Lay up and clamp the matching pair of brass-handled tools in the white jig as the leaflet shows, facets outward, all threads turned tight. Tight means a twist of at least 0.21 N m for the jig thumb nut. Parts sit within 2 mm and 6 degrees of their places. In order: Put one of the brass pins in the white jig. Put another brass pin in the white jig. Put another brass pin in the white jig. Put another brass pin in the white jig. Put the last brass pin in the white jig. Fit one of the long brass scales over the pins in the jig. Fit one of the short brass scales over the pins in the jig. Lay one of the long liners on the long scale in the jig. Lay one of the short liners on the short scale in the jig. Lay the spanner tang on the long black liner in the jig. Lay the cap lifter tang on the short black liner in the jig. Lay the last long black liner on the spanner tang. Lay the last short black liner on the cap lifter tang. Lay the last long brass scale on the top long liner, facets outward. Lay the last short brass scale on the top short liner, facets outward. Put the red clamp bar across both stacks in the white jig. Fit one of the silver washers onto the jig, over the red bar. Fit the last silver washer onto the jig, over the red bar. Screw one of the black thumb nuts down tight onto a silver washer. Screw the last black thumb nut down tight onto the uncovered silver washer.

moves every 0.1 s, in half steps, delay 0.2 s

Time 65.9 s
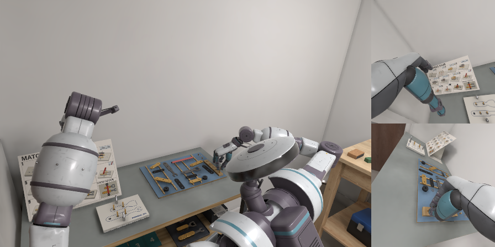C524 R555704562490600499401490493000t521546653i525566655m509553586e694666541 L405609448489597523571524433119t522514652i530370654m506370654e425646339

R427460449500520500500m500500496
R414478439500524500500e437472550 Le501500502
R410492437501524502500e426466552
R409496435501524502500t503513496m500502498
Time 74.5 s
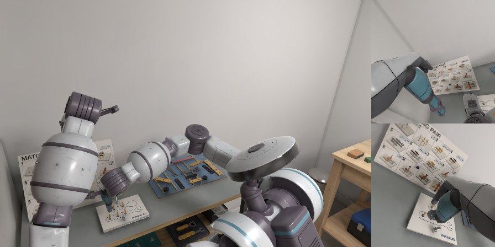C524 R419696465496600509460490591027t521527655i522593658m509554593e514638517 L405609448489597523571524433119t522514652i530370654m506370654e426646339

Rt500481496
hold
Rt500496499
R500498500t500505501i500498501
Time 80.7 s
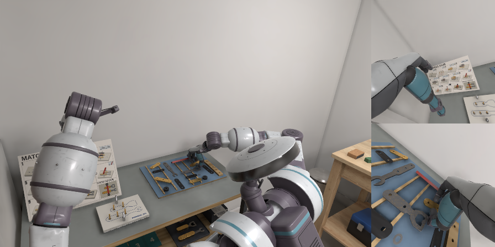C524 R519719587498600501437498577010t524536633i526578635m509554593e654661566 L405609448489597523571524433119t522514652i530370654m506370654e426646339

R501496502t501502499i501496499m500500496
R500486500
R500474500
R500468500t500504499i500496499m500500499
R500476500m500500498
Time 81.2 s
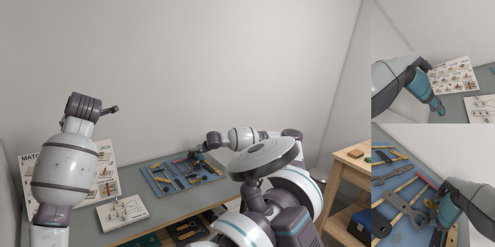C524 R519717587498600501437498577010t525536633i527577635m509554589e654661566 L405609448489597523571524433119t522514652i530370654m506370654e425646339

Rt500505498i501495498m500500498
R500498500t500506498i501494498m500500498
Rt500507498m500500498
R500496500t500508497i501493497
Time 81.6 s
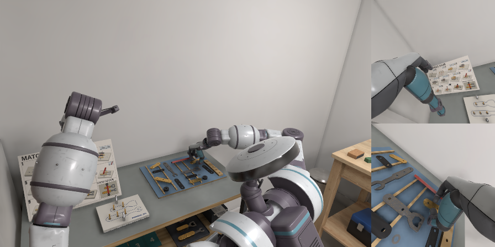C524 R519714587498600501437498577009t524536633i527577635m509555587e654660566 L405609448489597523571524433119t522514652i530370654m506370654e426646339

R500478500
R498456497t501509497i502491496m500500498
R486436483500502500500e484472505
R470428464502502499500t501510496i501490495m500500498
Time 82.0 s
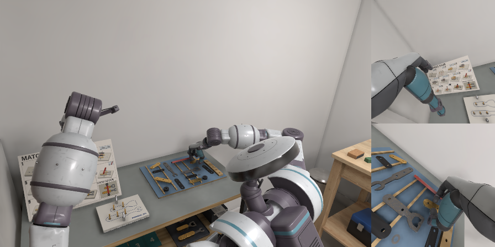C524 R519711587498600501437498577009t524537633i526577636m509555585e654659566 L405609448489597523571524433119t522514652i530370654m506370654e425646339

R451442441502502499500
R437468424502504499500t501511496i502489495m500500499
R432488415e415476519
R429496415502504499500t501512495i502488494m500501498e409474518
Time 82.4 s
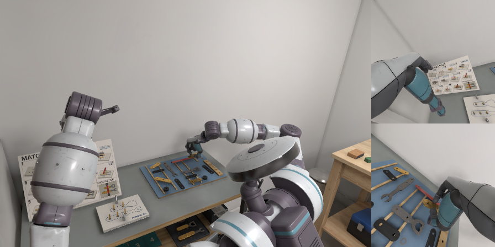C524 R512698578498600502438497578009t524537633i526577636m509555583e643653569 L405609448489597523571524433119t522514652i530370654m506370654e425646339

R431498414e404476514
R431498414500504500500t501513494i502487493e399476510
R431500414500504500500e396474505
R428498413501504502500t502514494i503486492m500500498e391480501
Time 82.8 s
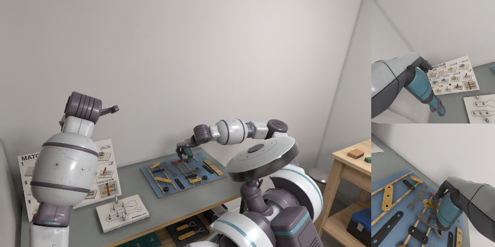C524 R497697560499600503440496580009t524537634i526577636m509556581e623648572 L405609448489597523571524433119t522514652i530370654m506370654e425646339

R430500412e390480495
R431500414502504499500e386480489
R432498415e388480484
R431500414500504500500e386486478
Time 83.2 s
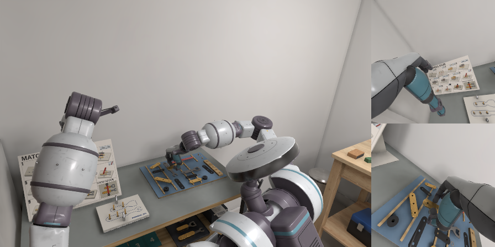C524 R483697541498600504442496582009t525537634i527577636m509556579e600643571 L405609448489597523571524433119t522514652i530370654m506370654e425646339

R431498414e385484469
R431500414502504499500e389486467
R431498414e389488460
R431498414501504502500e393490455
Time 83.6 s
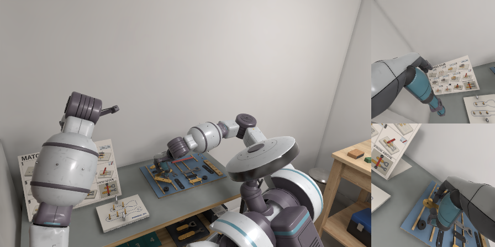C524 R468698523499600505445496583009t525537634i527577636m509556579e575640565 L405609448489597523571524433119t522514652i530370654m506370654e425646339

R431500414501504502500e397490450
R431500414e396490441
R431498414503502501500e401490438
R432498413501504502500e406494434
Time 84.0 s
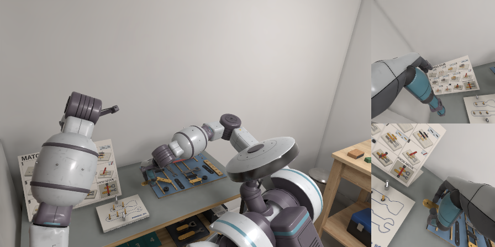C524 R454698505499600506447495585009t525537634i527577636m509556579e553638554 L405609448489597523571524433119t522514652i530370654m506370654e425646339

R433500414501504502500e408502431
R432500415501504502500e412500426
R432502415e417500422
R433508414501502502500e419506419
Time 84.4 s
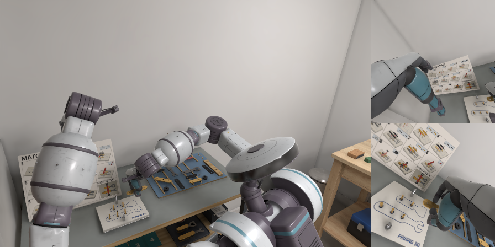C524 R439697487499600507450494586009t525537634i527577636m509556579e533637539 L405609448489597523571524433119t522514652i530370654m506370654e425646339

R442526428e434514430
R454542444
R476544470500500500500
R492530491
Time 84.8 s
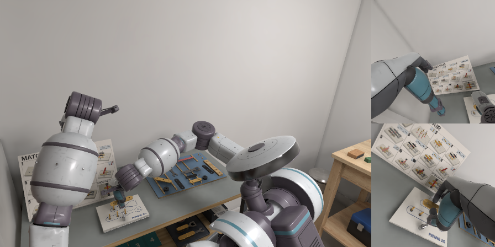C524 R426701470499600508451493587009t525537634i527577636m509556579e519640525 L405609448489597523571524433119t522514652i530370654m506370654e425646339

R501516502
hold
hold
hold
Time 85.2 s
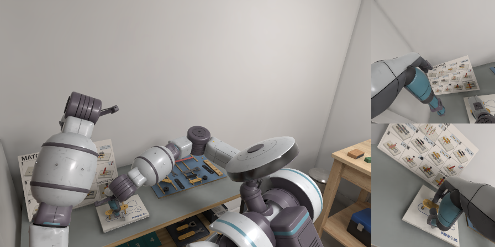C524 R424707468499600508451493587009t525537634i527577636m509556579e517643523 L405609448489597523571524433119t522514652i530370654m506370654e425646339

R500504500500498504500
R500506500500498507500
R501506502
hold
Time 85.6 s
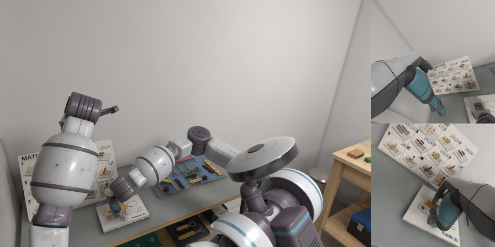C524 R424708468497600508450492586009t525537634i527577636m509556579e518644524 L405609448489597523571524433119t522514652i530370654m506370654e425646339

R500504500
R500504500
R500506500
R500506500
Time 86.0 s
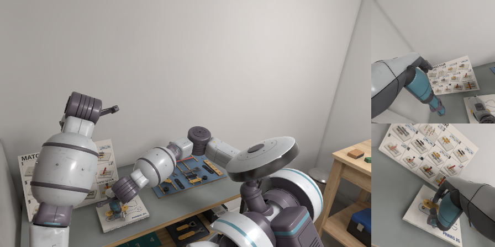C524 R424709468496600507451492586009t525537634i527577636m509556579e518644525 L405609448489597523571524433119t522514652i530370654m506370654e425646339

hold
R500502500
hold
hold
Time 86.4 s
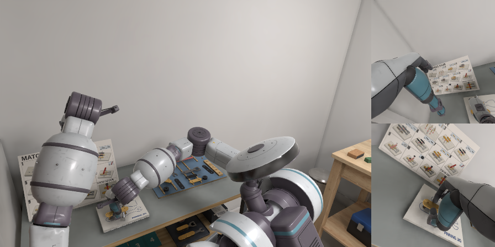C524 R424710468496600507451492586009t525537634i527577636m509556579e518645525 L405609448489597523571524433119t522514652i530370654m506370654e425646339

R500508500
R503518501
R503522501e497508499
R500520500e501502502
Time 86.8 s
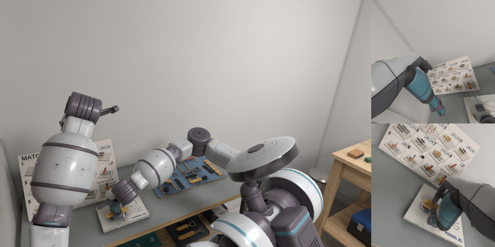C524 R424712468496600508451491586009t525537634i527577636m509556579e518646525 L405609448489597523571524433119t522514652i530370654m506370654e425646339

R500512500
hold
hold
hold
